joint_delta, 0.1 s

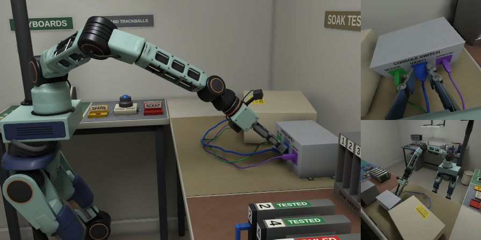R joints -125 -67 -128 81 90 -14 38, 769 -246 67, 75 -1 -66, -1 -100 0, 31. Torso joints 381. Camera 387 -1313 481, 7 96 -28, 100 -8 -3

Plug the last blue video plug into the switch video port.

R501504497506492503511539
